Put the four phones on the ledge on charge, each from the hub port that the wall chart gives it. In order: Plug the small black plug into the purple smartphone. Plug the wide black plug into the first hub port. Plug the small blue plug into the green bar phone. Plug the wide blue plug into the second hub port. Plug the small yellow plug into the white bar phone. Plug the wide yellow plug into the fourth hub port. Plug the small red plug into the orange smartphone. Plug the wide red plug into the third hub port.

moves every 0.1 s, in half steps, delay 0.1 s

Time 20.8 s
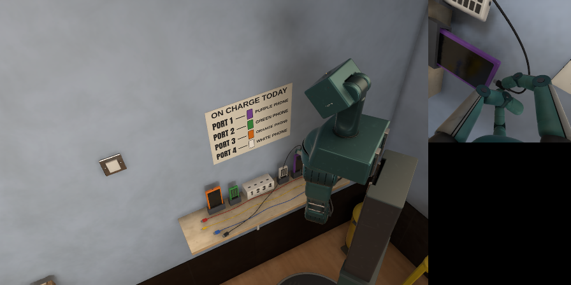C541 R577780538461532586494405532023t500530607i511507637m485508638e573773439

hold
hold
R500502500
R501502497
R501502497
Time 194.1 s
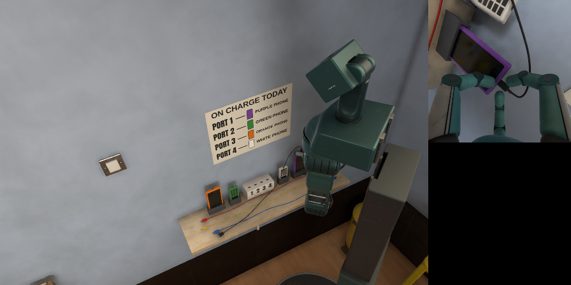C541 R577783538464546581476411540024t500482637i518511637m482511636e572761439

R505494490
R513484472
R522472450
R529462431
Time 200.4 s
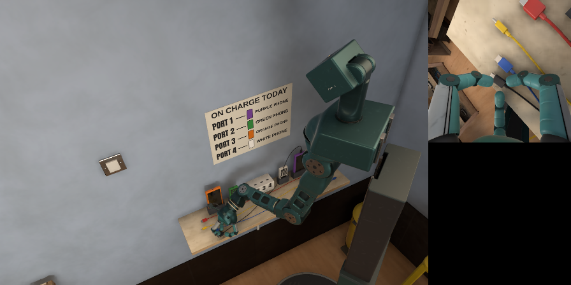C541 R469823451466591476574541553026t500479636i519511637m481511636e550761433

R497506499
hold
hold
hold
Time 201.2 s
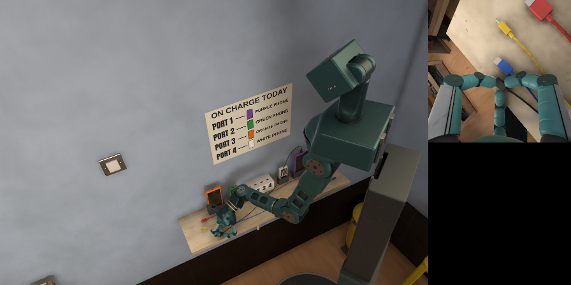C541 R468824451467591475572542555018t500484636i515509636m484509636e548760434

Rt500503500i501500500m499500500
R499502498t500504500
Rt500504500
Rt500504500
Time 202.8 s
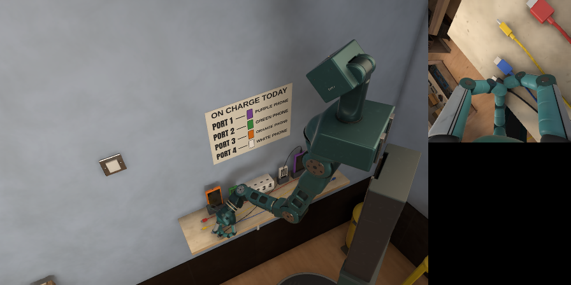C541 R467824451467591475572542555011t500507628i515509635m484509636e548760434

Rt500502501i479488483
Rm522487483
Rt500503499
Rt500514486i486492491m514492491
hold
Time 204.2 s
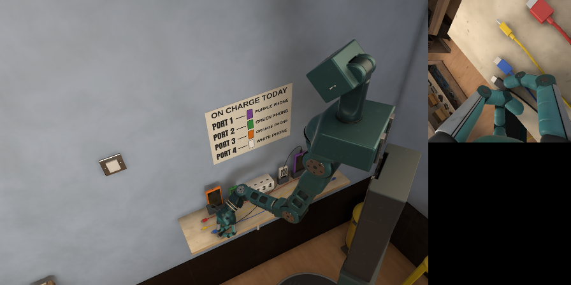C541 R468824451467591475572542555027t500530606i515509636m484509636e548760434

R506448501t500499498
R509432503501500502500
R519434514517496504500
R525444527534492504500
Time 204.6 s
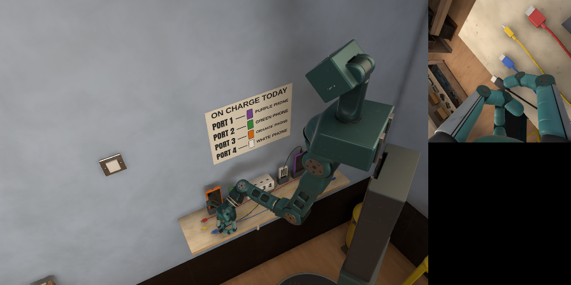C541 R469814451467591475572542555026t500529605i515508637m484509637e551761432

R527464535543488503500t500500501
R530482538546488501500
R530494542548486500500
R532498541548486497500
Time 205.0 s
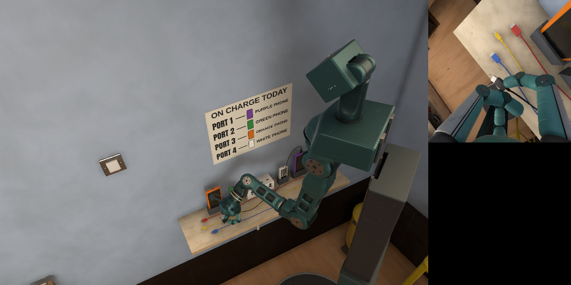C541 R475806458465594499567525570026t500529605i515508637m484509637e556762428

R533500543547486496500
R534500542546484494500
R534500542545484492500
R536502541547484491500
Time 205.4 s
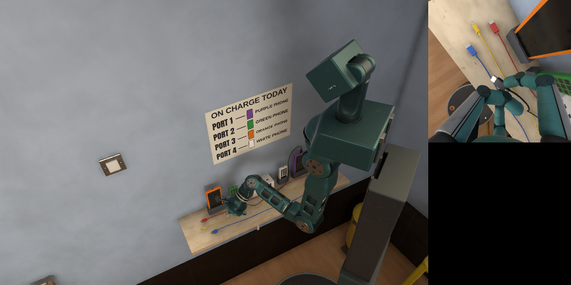C541 R481806467465591524560501580026t500529605i514508637m484509637e561763423

R537502538546482489500
R538500537545482485500
R538500537544482483500
R538500537541480483500
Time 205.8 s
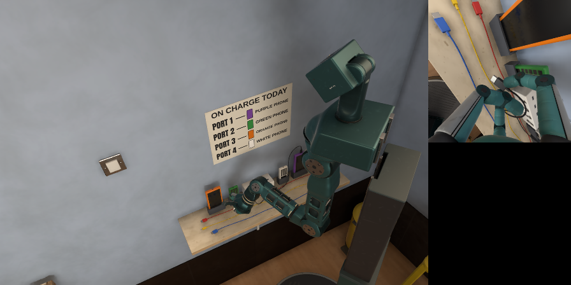C541 R490806478467579551546466582026t500529605i514508637m484509637e566763419

R540498536540480481500
R539498534539480479500
R539498534540478477500
R540498532539478475500
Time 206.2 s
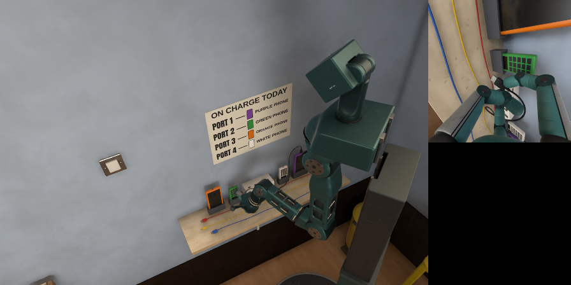C541 R498805486467566568528438573026t500529605i514508637m484509637e570763415

R540496532536480474500
R538498530535480473500
R537498531533480474500
R531498530531480475500
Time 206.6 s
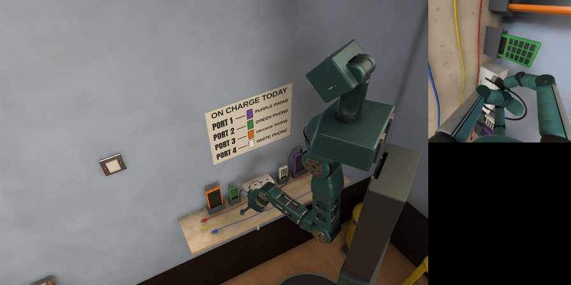C541 R506804493466552579503417556026t500529605i514508637m484509637e574762411

R518498538526484481500
R503502546517490486500
R491504549
R482502543
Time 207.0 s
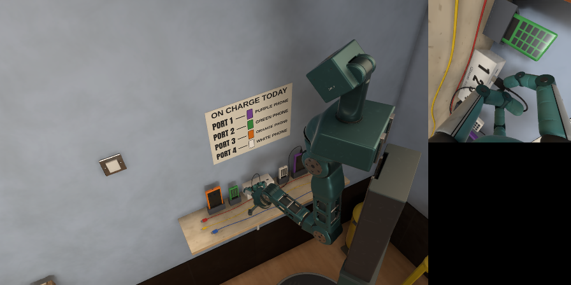C541 R510804501463542583485409539026t500529605i514508637m484509637e573762411

R484502534
R489502524
R496500512
hold
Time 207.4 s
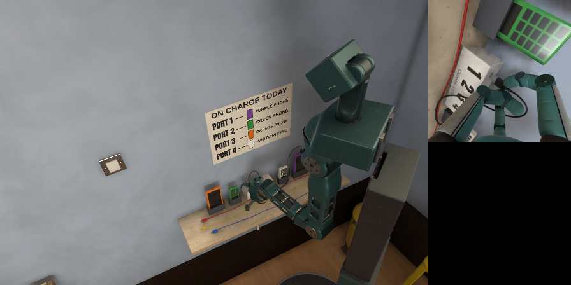C541 R507804508463542583484409539026t500529605i514508637m484509637e568763416

hold
hold
hold
hold
hold
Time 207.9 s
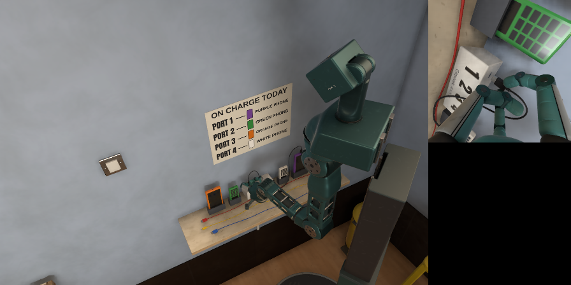C541 R507804509464542583484409539026t500529605i514508637m484509637e567763417

hold
hold
R499502498
R499504496
R499504496
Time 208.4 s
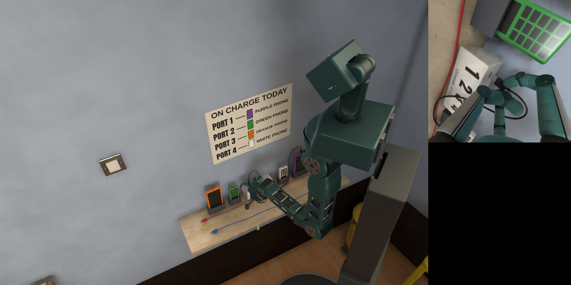C541 R507804509464542583484409539026t500529605i514508637m484509637e567763417

hold
R500502500
hold
R500502500
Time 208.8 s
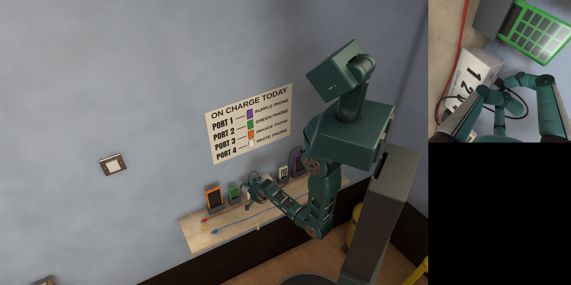C541 R507805508464542583484409539026t500529605i514508637m484509637e568763416

R500502500
hold
hold
R500502500
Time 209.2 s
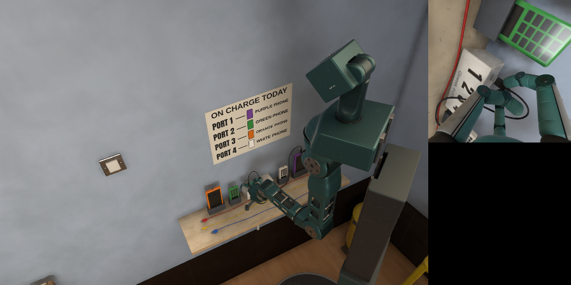C541 R507805508464542583484409539026t500529605i514508637m484509637e568763416

hold
hold
R500502500
hold
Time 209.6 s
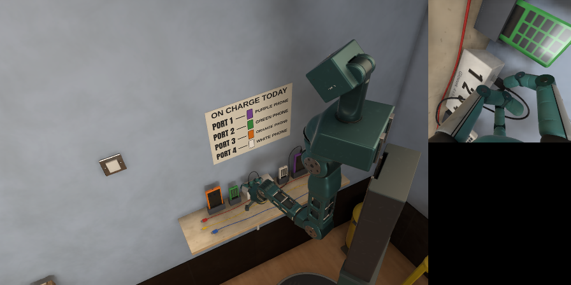C541 R507806508464542583484409539026t500529605i514508637m484509637e568763416

R500502500
R500504500
hold
R500504500
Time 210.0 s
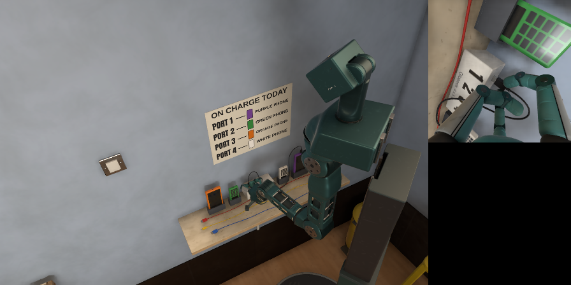C541 R507806508464542583484409539026t500529605i514508637m484509637e568763416

hold
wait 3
R500504500t500476528i494497496m507496495
Rt500476529i486492490m515492489
R500504500t500486518i479488482m522487481
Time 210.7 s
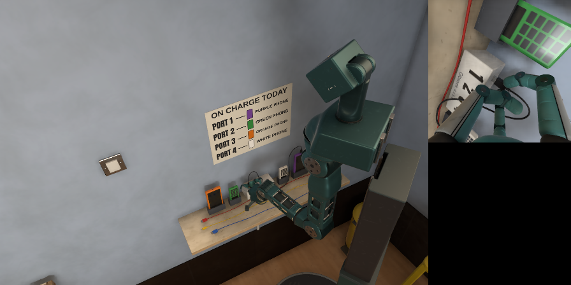C541 R507806508463541583485409538025t500528607i514508637m484509637e568763416

Rt500503496i477487479m524486478
Rt500507491
hold
Rt500512491
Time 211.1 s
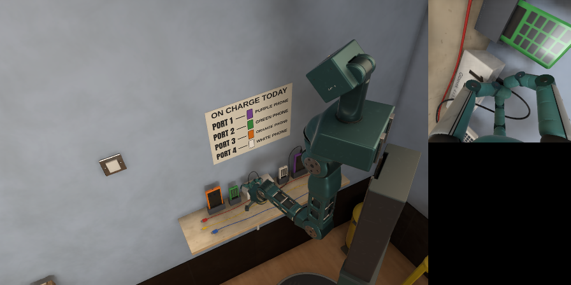C541 R507806508463541583485409538015t500513627i514508636m484509637e568763416

Rt500514484
Rt500512485
hold
hold
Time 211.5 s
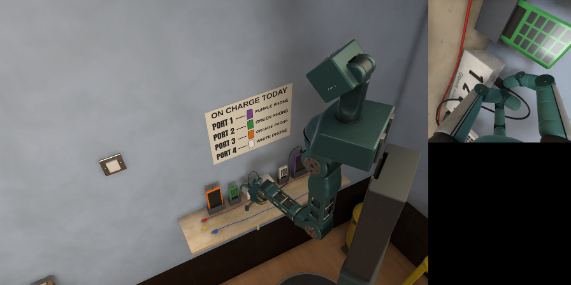C541 R507806508463541583485409538025t500528610i514508636m484509637e568763416

Rt500500499
hold
hold
hold
hold
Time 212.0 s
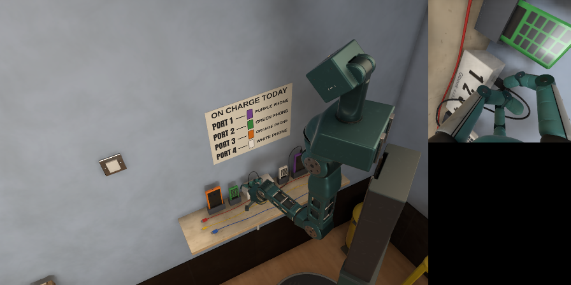C541 R507806508463541583485409538026t500529606i514508636m484509637e568763416

R500506500
R500508500
R502510499
R502512499
R502514499
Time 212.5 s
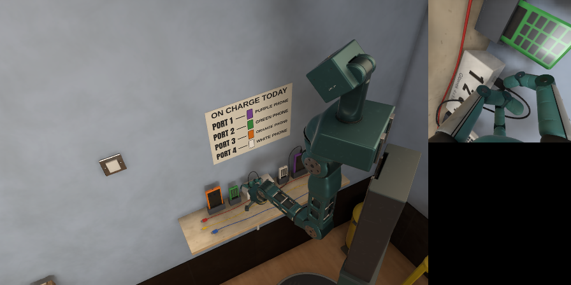C541 R507807508463541584485409538026t500530606i514508636m484509637e568763416

R502516499
R502516499
R502516499
R500516500
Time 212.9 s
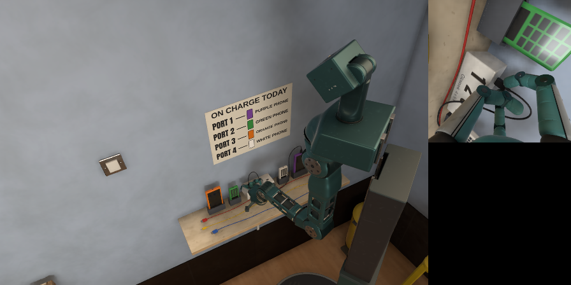C541 R507808508463541584485409538026t500529606i514508636m484509637e568763416

R502516499
hold
hold
hold
